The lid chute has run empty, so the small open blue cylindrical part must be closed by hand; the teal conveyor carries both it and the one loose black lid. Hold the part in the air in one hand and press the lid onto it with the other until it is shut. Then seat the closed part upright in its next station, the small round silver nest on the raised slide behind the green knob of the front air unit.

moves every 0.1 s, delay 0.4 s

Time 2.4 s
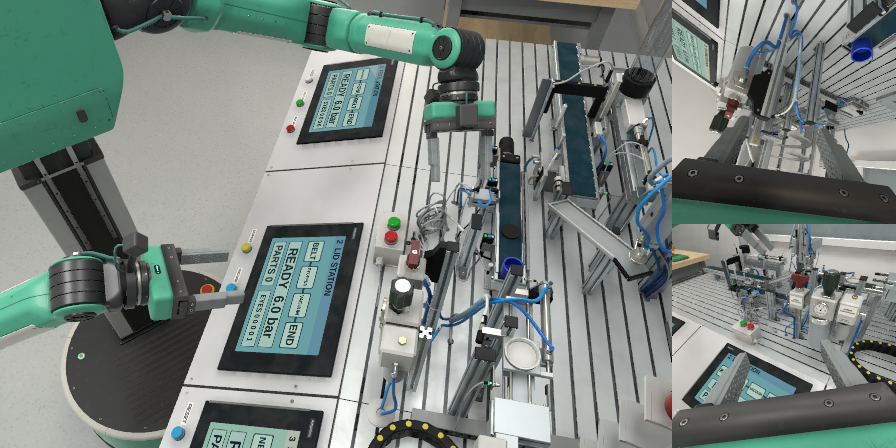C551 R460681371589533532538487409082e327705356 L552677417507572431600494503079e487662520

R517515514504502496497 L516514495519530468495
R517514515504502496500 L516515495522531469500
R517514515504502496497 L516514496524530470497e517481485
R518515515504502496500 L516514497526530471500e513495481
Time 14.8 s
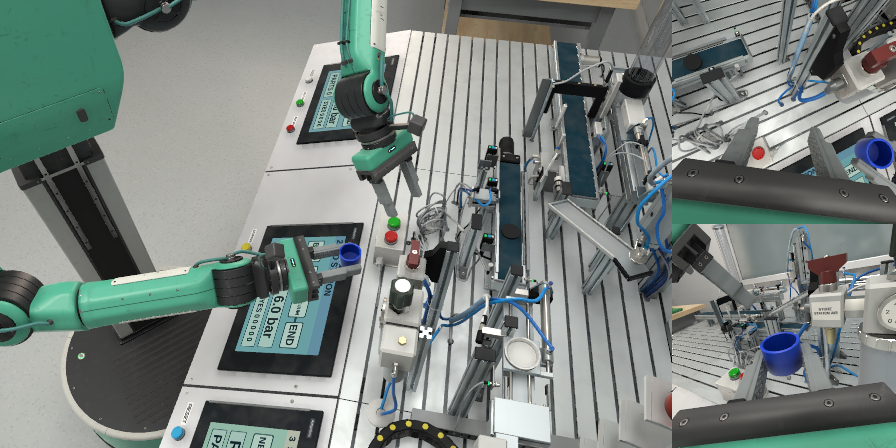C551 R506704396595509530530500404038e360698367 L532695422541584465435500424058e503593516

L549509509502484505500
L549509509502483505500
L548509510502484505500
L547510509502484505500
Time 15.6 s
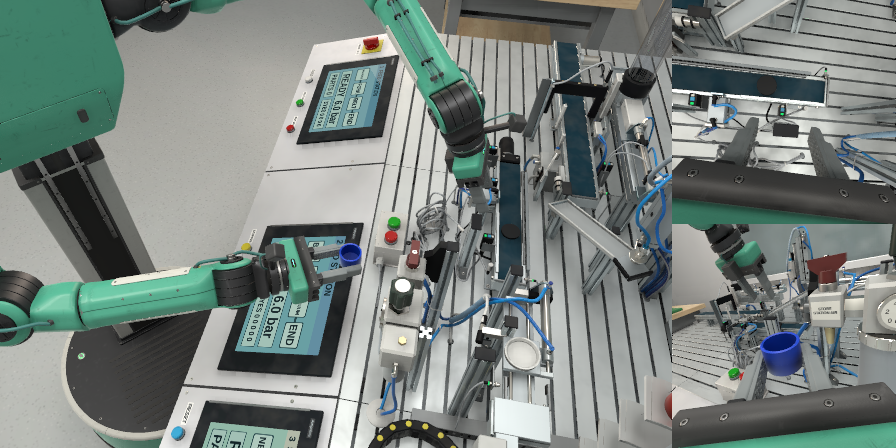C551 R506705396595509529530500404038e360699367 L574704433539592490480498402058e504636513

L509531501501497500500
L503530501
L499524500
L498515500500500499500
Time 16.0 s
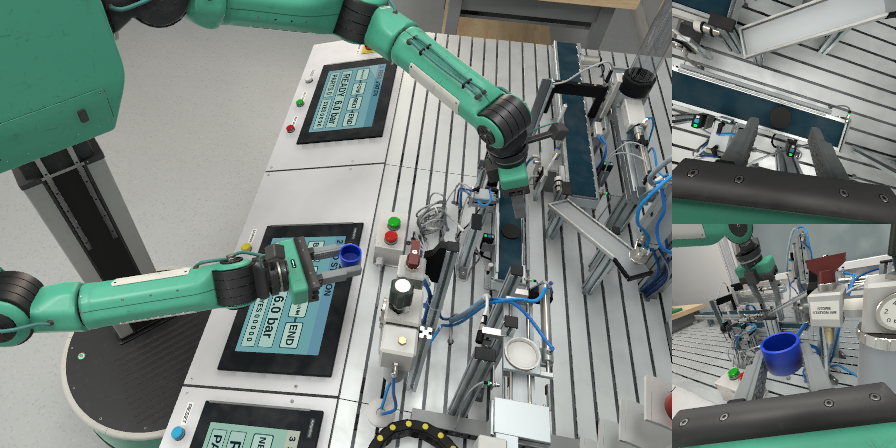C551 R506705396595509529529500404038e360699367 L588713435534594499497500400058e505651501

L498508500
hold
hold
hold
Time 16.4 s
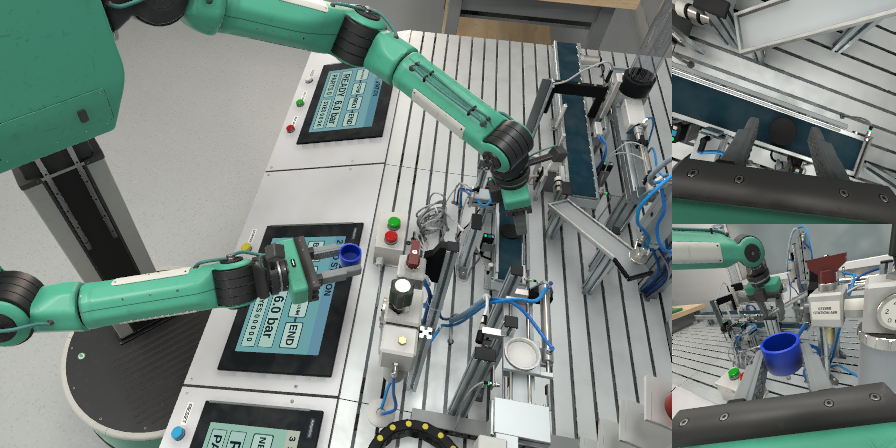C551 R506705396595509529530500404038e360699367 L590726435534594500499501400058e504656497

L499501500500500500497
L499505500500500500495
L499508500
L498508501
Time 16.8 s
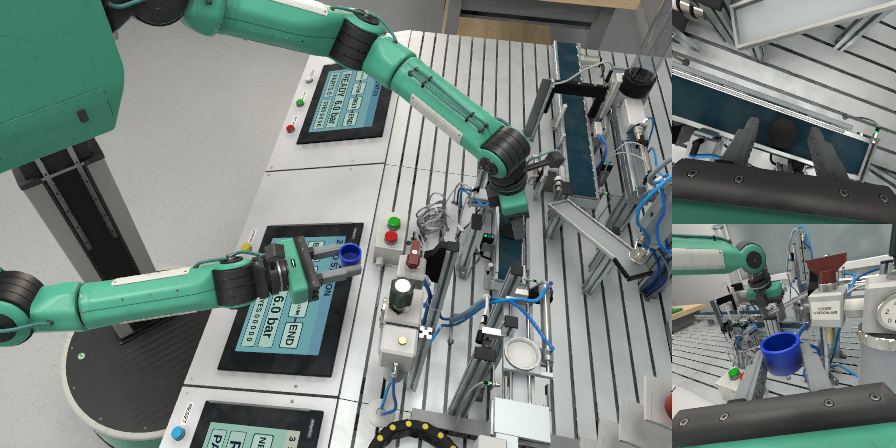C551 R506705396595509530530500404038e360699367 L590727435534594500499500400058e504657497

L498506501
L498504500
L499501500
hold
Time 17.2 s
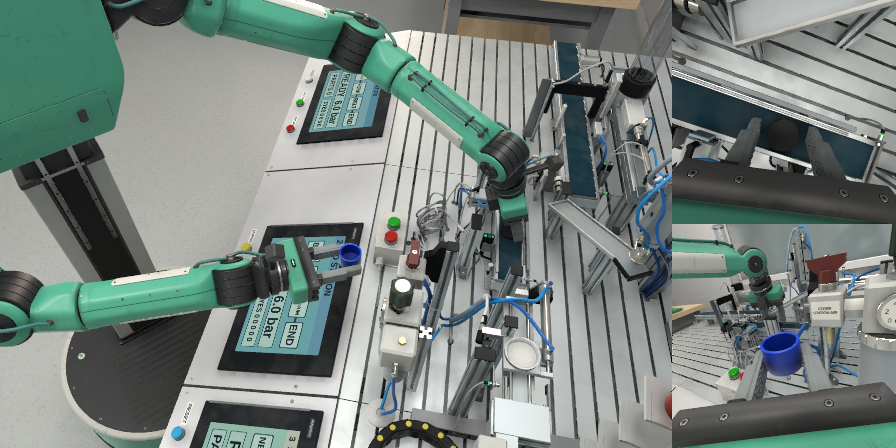C551 R506705396595509529530500404038e360699367 L590731435534594500499500400053e503658496

hold
L498498500500500500460
L498498500500500500460
L498499500500500499460
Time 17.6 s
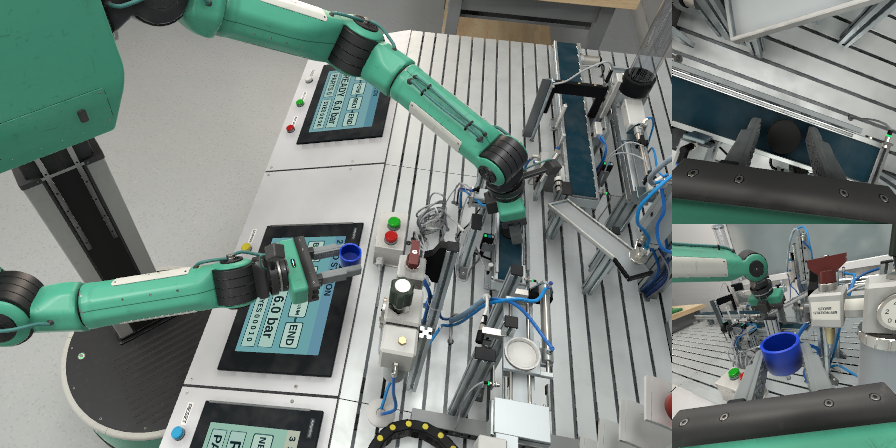C551 R506705396595509529530500404038e360699367 L590732435534594500499500400053e503659495

L499499501500500499490
L499499501500500500490
L498499501500500500490
hold
hold
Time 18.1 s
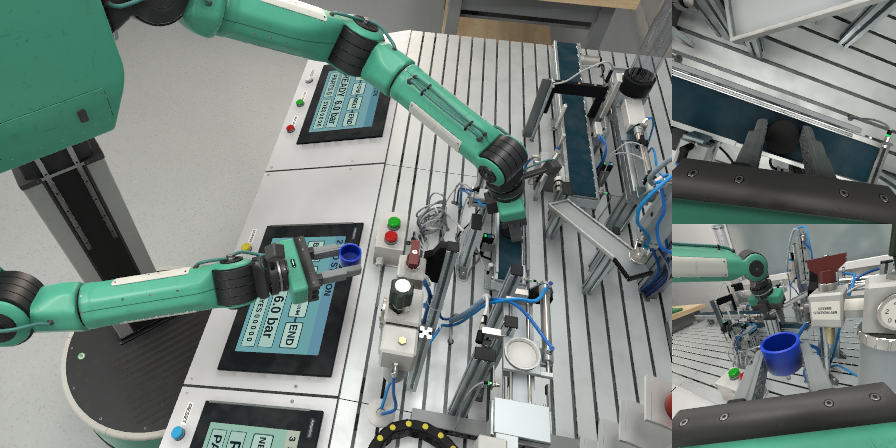C551 R506705396595509530530500404038e360699367 L590732435534594500499500400038e503659495

hold
hold
L499493500
L499486500
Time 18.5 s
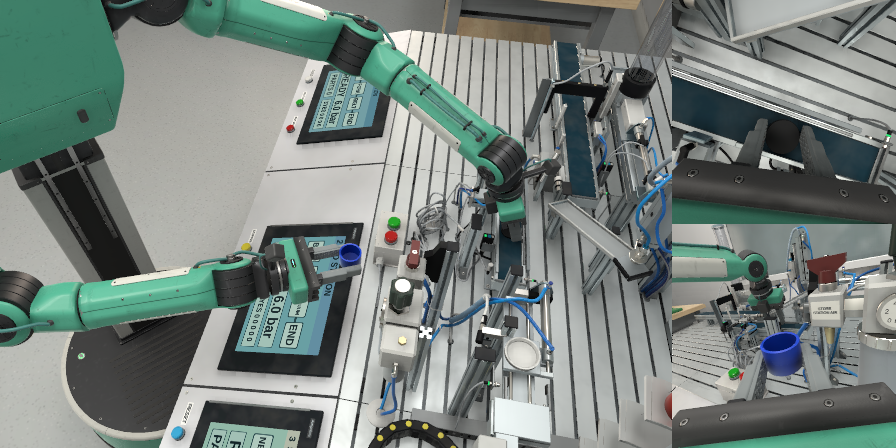C551 R506705396595509529530500404038e360699367 L590732435534594500499500400038e503659496

L499475501
L497466501
L494459500500501500500
L488458499500502501500
L479463498500505501500
L470470496500508500500
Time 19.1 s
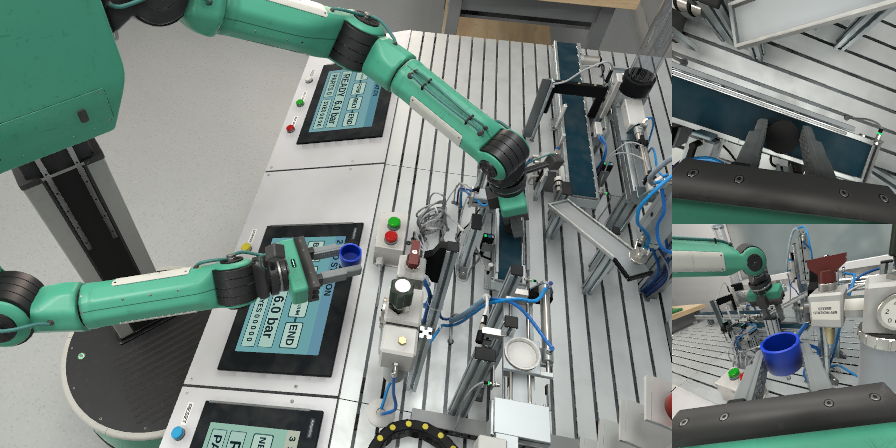C551 R506705396595509530530500404038e360699367 L590725435535594500499501400038e504654499

L460478495500510500500
L452482494500511500500
L449484493499512501500
L449486493500513501500
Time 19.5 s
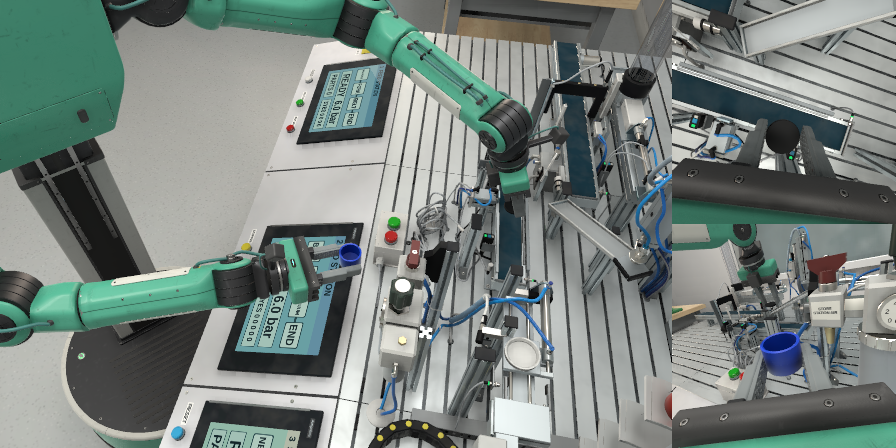C551 R506705396595509530530500404038e360699367 L584709434534594498493501400038e505644507

L448486493500513501500
L448486493500513501500
L448487492500513501500
L449488491499513501500
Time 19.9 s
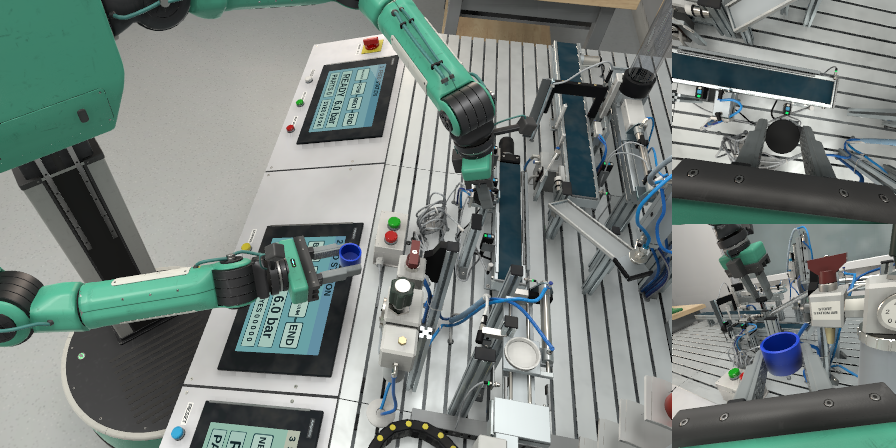C551 R506705396595509530530500404038e360698367 L564701431534594492476500403038e504625517

L450489488499515501500
L452491484500516501500
L454495480500516500500
L455497477500517500500
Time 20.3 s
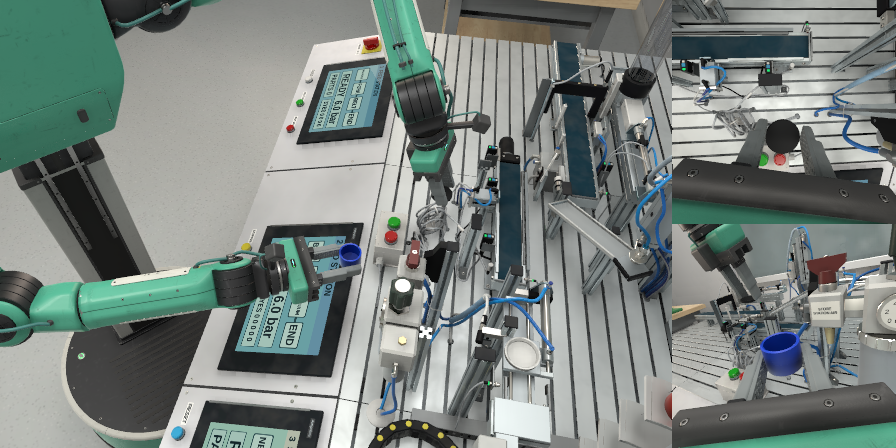C551 R506705396595509529530500404038e360698367 L542696427531594486458501409038e504602516

L456497476500518500500
L458497477500517500500
L462497479499515500500
L468498482499513500500
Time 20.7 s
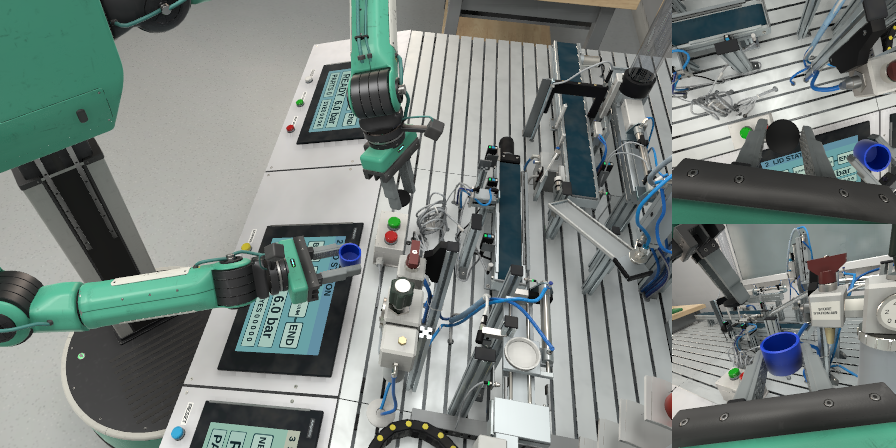C551 R506705396595509530530500404038e361698367 L522693419527594479437501422038e505608517

L477499487500509500500
L485499492500506500500
L493499497
hold
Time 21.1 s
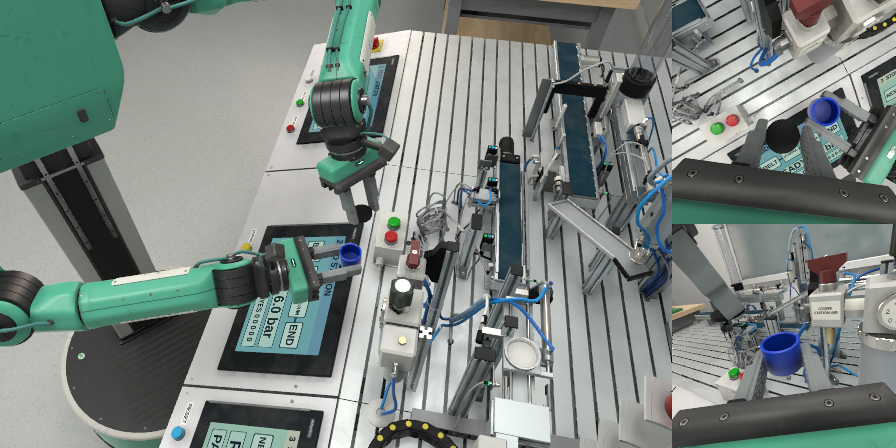C551 R506705396595509530530500404038e360698367 L505692409521594473420500440038e503635516

hold
hold
L500500495
L501501489
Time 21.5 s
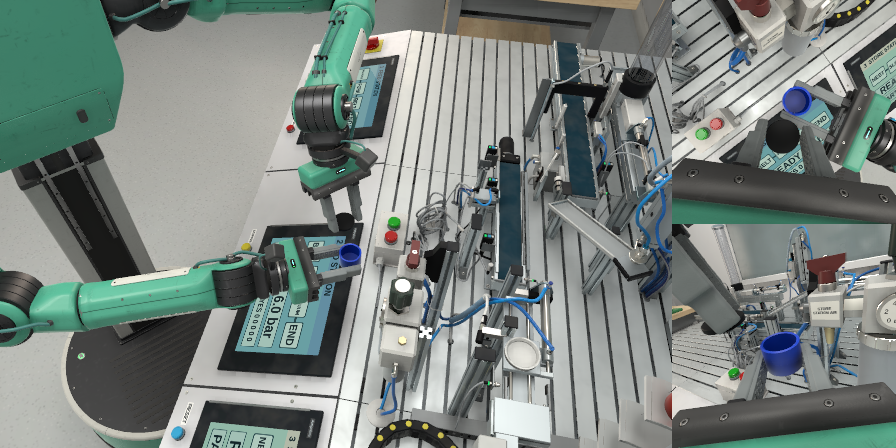C551 R506705396595509529530500404038e360698367 L500692406518594471416500446038e503639514

L504502482
L505503478
L505505480
L503506485
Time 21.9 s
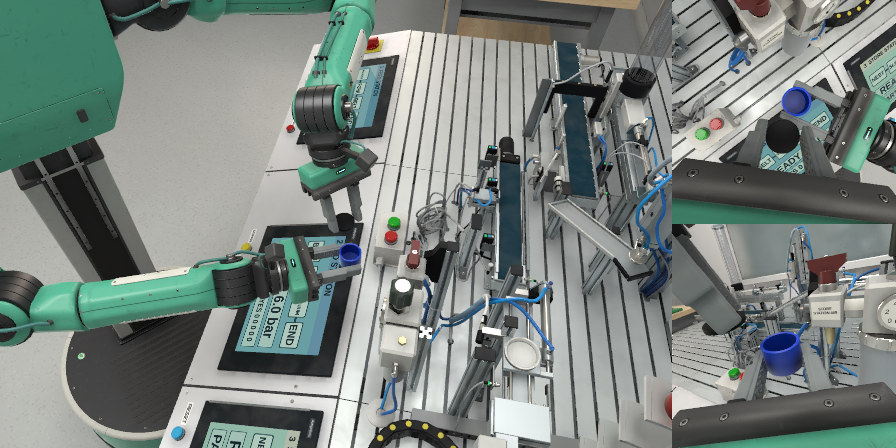C551 R506705396595509529530500404038e360698367 L500692405518594471416500446038e503643512

L500507493
L499509499
L498509500
L499508500
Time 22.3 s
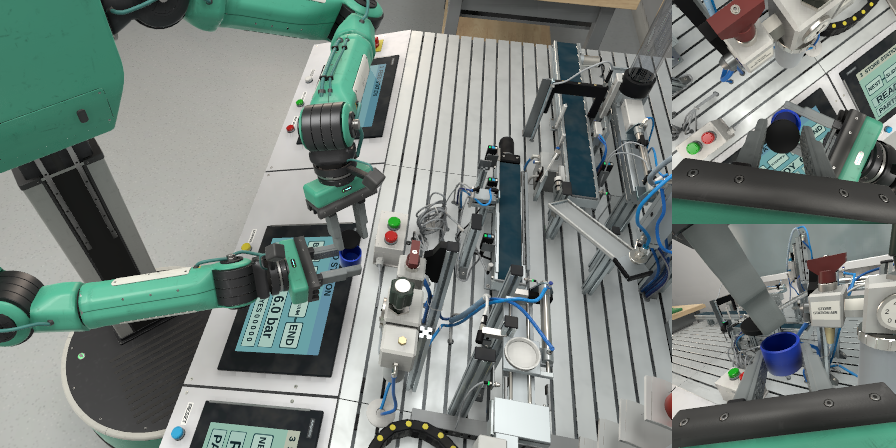C551 R506705396595509529530500404038e361698367 L503695396518594471416500446038e502654503

L500508500
L500509501
L499510501
L500512501
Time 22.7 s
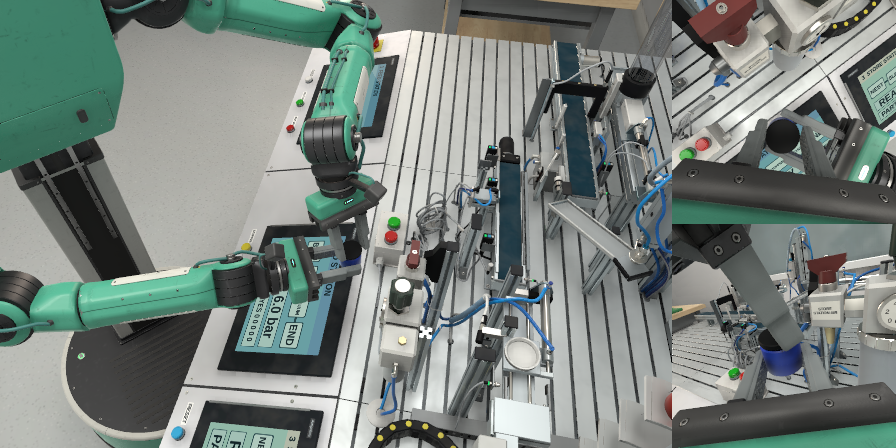C551 R506705396595509529530500404038e360699367 L503699395518594471416500446038e502656503

L500512501
L500511502
hold
hold
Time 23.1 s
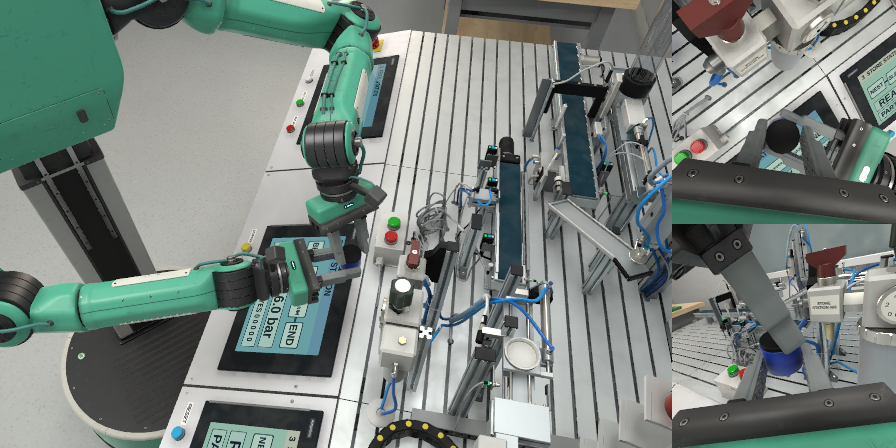C551 R505707396595510529530501404038e360699367 L503701395518594470416499446038e501656503

hold
L500507501502500499510
L500505501502500499509
L499502501
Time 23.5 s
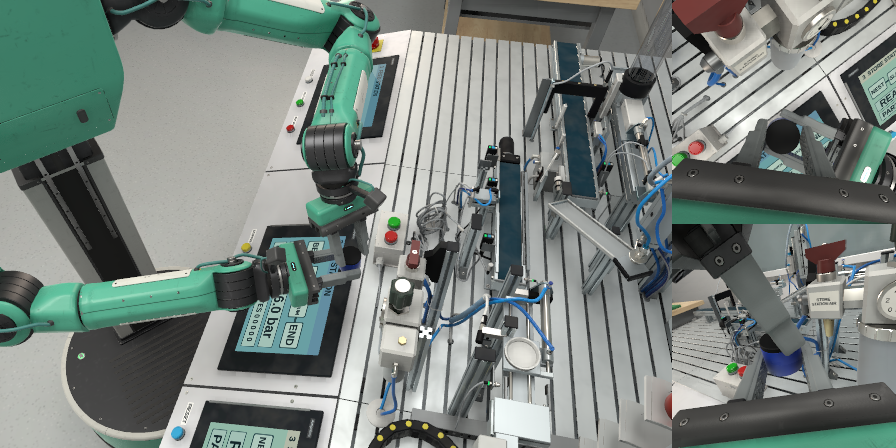C551 R505708396595511529530501404038e360699367 L503702395517594470416499447038e501656503

L499495501
L499494501
L499494500
hold
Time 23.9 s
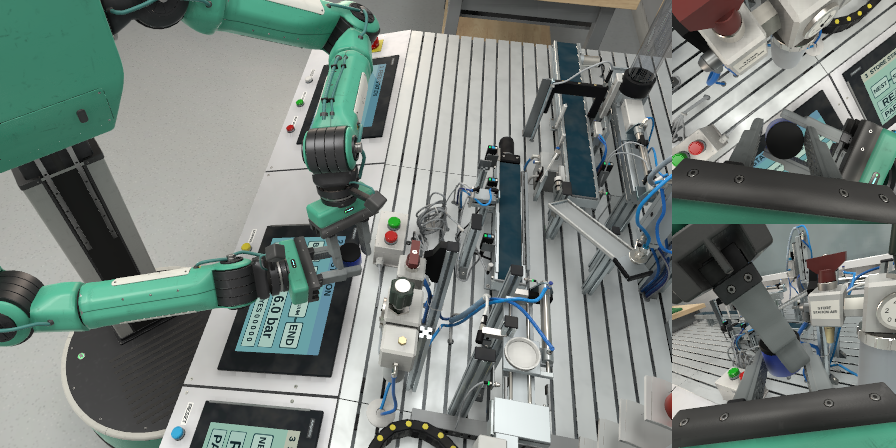C551 R506705396595509530530501405038e361698367 L503703395517594471415499447047e501657503

hold
hold
L498499501500500500460
L498499501500500500460
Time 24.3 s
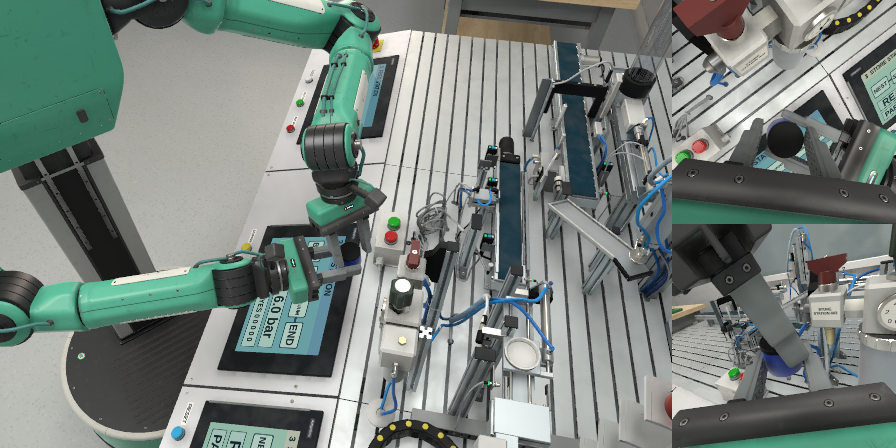C551 R506705396595509529530500404038e360698367 L503701395518594472415500447047e501656503

L500498501500499499460
hold
hold
hold
R497499500500500500527
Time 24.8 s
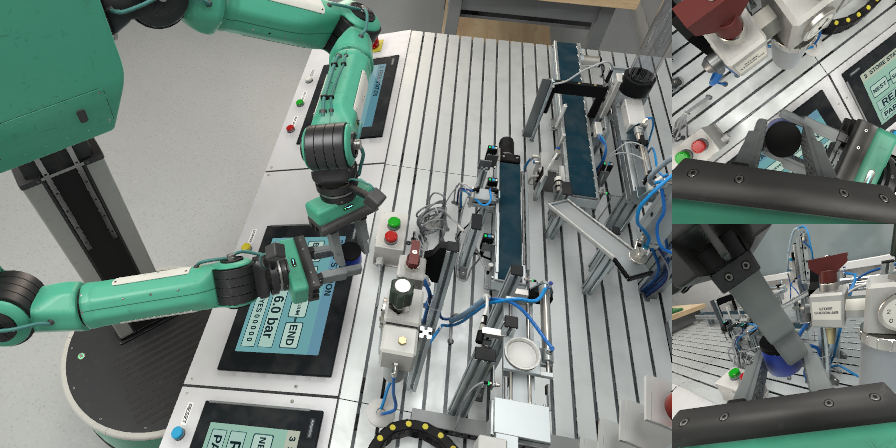C551 R506705396595509530530500405038e361698367 L503701395518594471415500447039e501656503

hold
R498499500
hold
R497498500 L498497500
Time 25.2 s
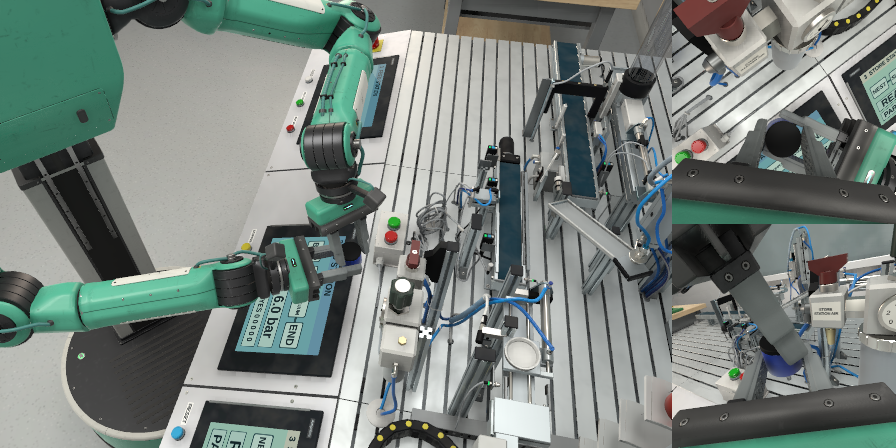C551 R506704396595509530530500405040e361698366 L503701395518594471416500446039e501656503

R494498500 L498493500
R488497498500500500503 L499486500
R482496496 L499477500e503496497
R476497494500500499504 L500468499e505495495
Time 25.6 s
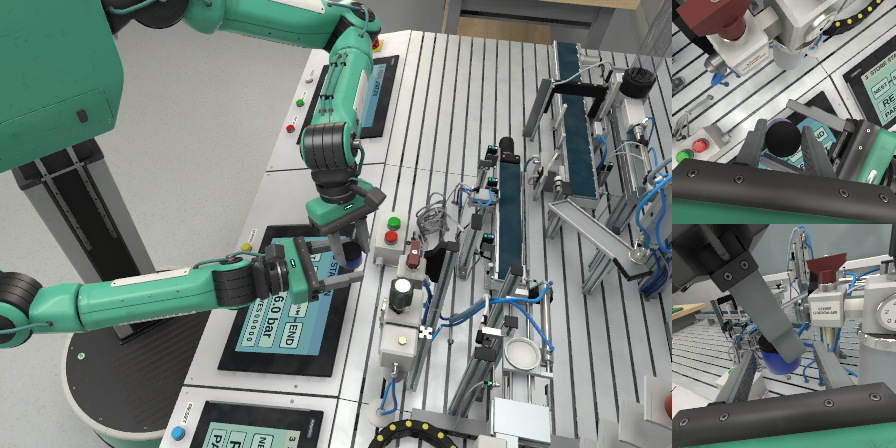C551 R506705396595509530530500405065e360698366 L503701395519594472416500446039e501656503

R471496492 L503460497e508492491
R468496491500500500504 L507456495500499500500e509493486
R468495491 L511456492500497500500
R470496492500500499503 L517461488500496500500
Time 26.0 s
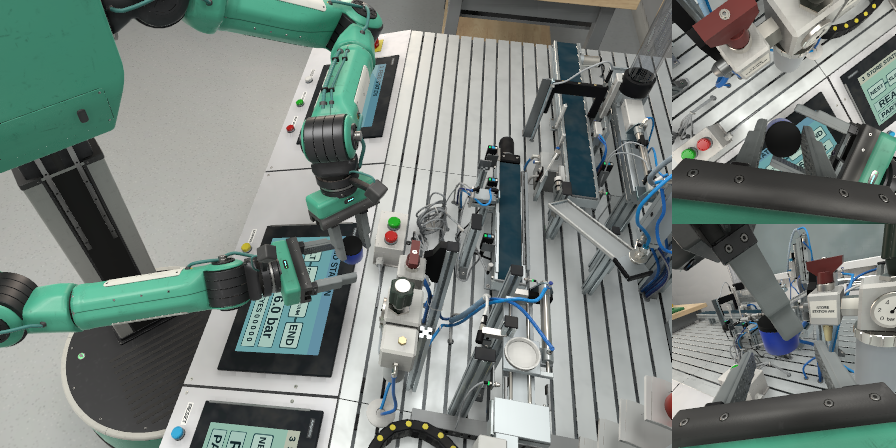C551 R500704395595509530530500405072e353702367 L504694395519594471416500446039e503654501

R475496493 L523467483500496500500
R481497495 L530475478500495500500
R488498497 L536483474500494500500
R493499499 L539488472500493499500
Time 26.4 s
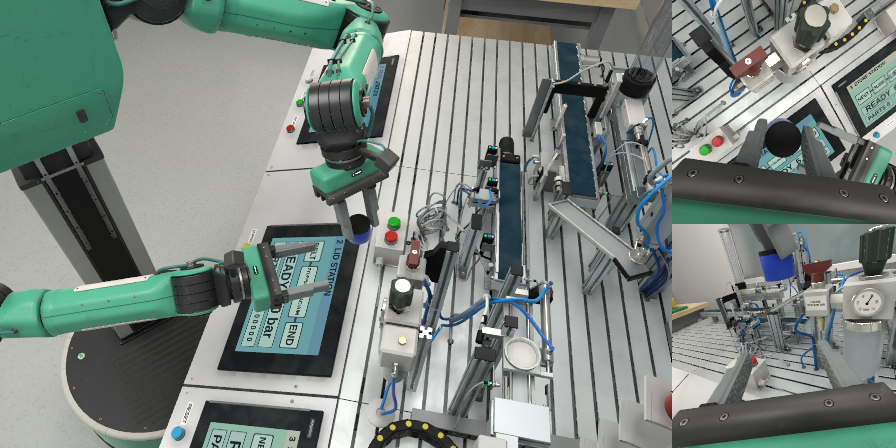C551 R487703390595509530530500405079e340706367 L508675392519594472417500444039e507652493

R496499500 L540492472500493499500e506497466
L540497471499492499500e506492469
L541503471499492499500
L540508472499493499500
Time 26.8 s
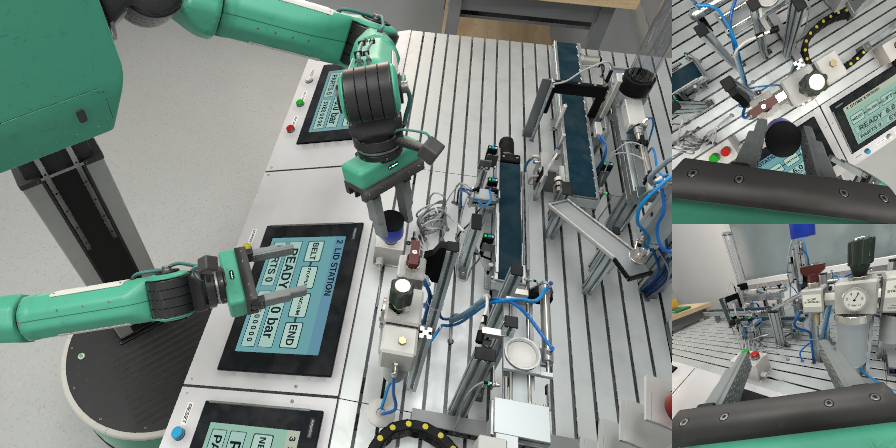C551 R480702388595508530530500405079e334707366 L523666381520594474422500437039e510652478

L539514473499493499500
L534517476500494499500
L528517480500495498500
R498498501 L521515485500496498500
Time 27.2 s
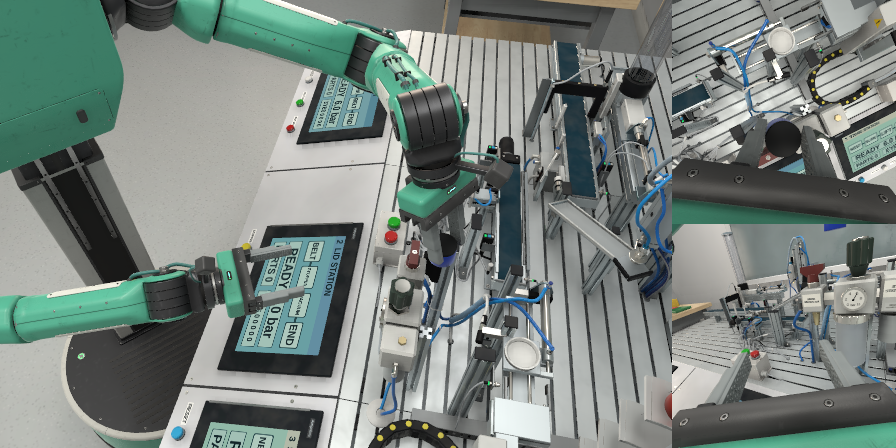C551 R479702388595508530530500405079e334707365 L542666369523594477430500429039e512650464

L513512491499497499500
L506507496
hold
hold
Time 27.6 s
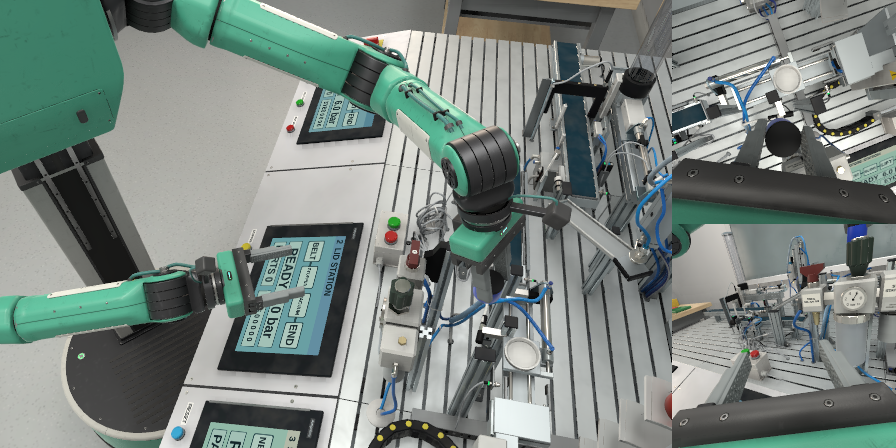C551 R480702388595508530530500405079e334707366 L556674359526594479436500423039e511650453

hold
L503500497
L508502492499500501500
L513505486498500502500
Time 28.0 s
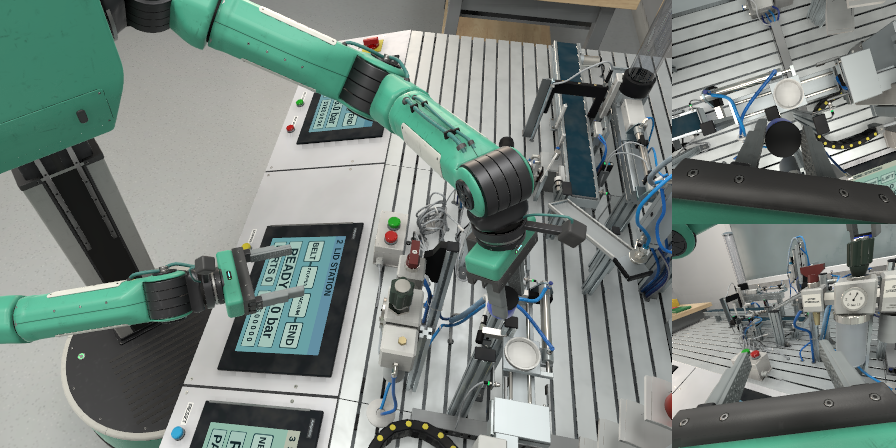C551 R479702388595508530530500405079e334707366 L559676357527594478437500422039e511651452

L517507481497500502500
L517510482497500501500
L514512485497500501500
L509515492
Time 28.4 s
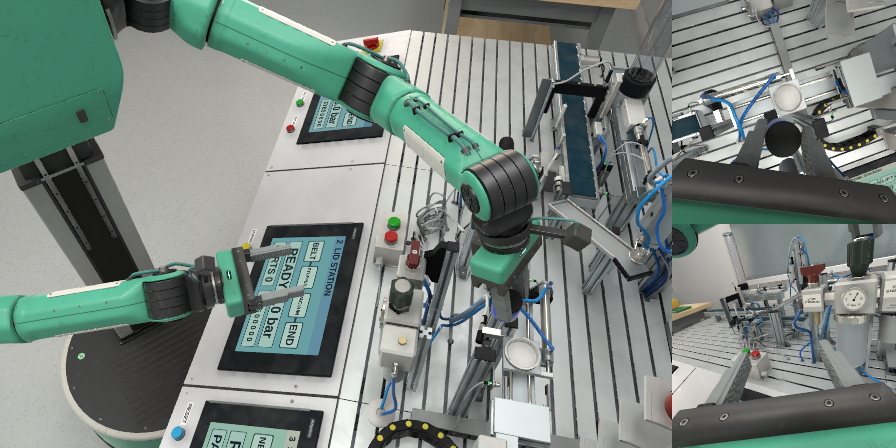C551 R479702388595508530530500405079e334707366 L562678354525594478437498422039e511650447

L503518497
L499518500
L498515500
L498511500
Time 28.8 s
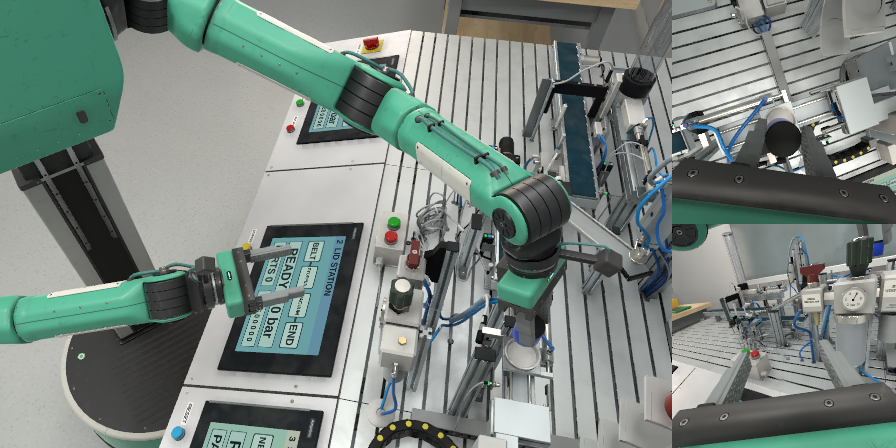C551 R479702388595508530530500405079e334707366 L569683347522594474437493422039e509649439

L498509500
L498506500
L499503501
L499501501
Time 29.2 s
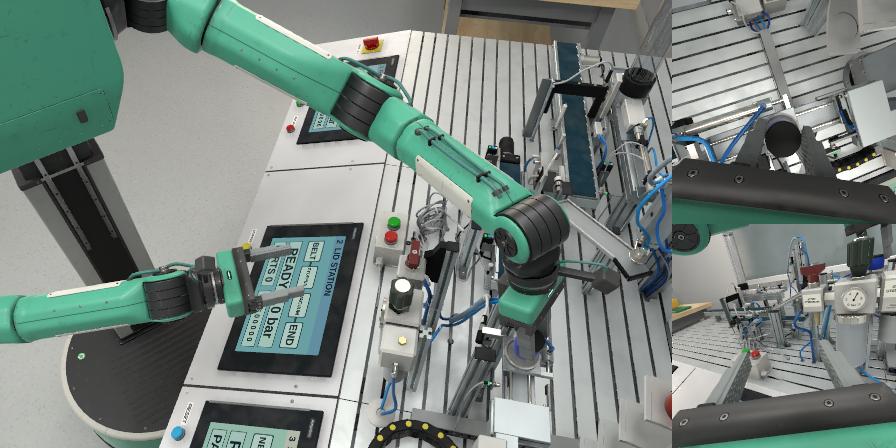C551 R479702388595508530530500405079e334707366 L570691347523594474437493422039e508652439

hold
L499500501500500500500
hold
L499500501500500500515
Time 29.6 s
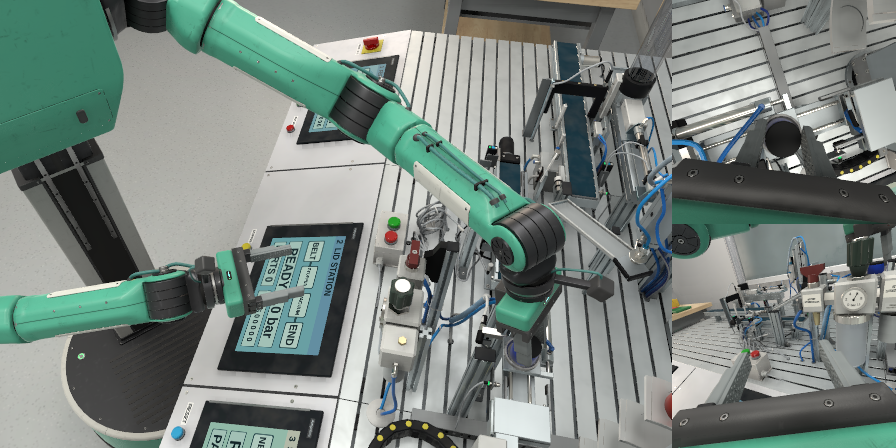C551 R479702388595508530530500405079e334707366 L570694346523594474437493422039e507653439

hold
L499498501
L499492500
L498486501
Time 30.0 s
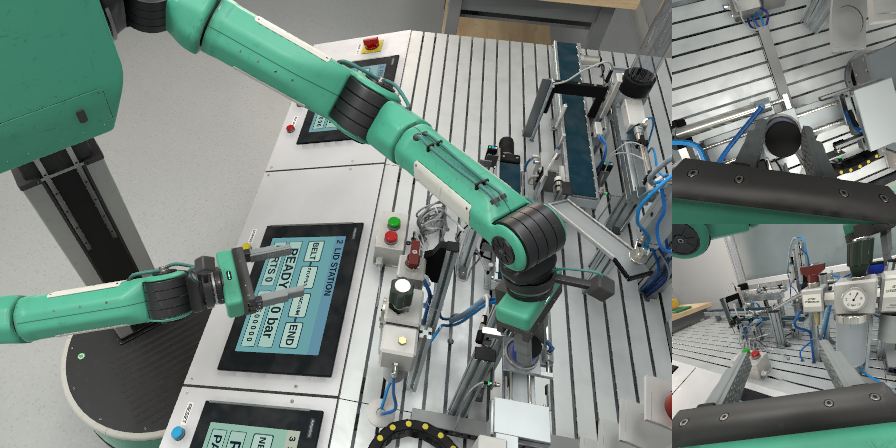C551 R479702388595508530530500405079e334707366 L570694347522594473437493422045e507653439

L496478502500500498500
L494470505499500497507
L489463509497500494500
L484462513496499491506
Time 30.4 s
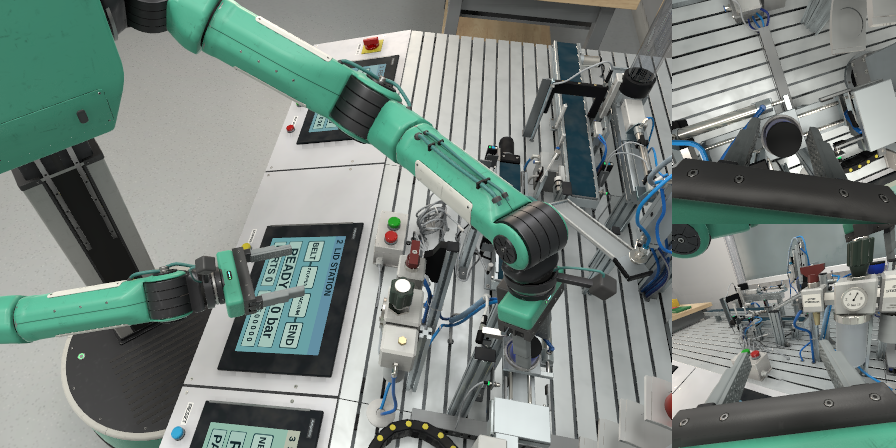C551 R479702388595508530530500405079e334707366 L570692347522594473437493422054e508652439

L481463516496499490500
L480466516496500490500
L484475512497500492500
L490483507498500495500
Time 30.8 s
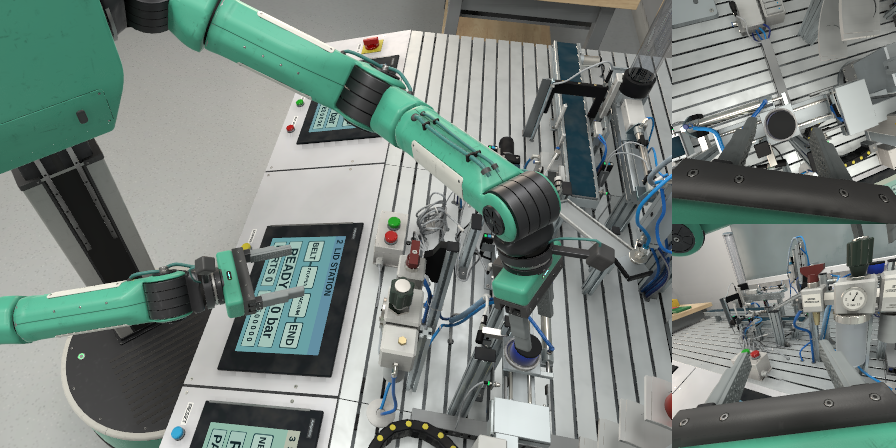C551 R479702388595508530530500405079e334707366 L566677350531590470437496422067e510651448

L495492503499500498500
L498497501500500499503
hold
hold
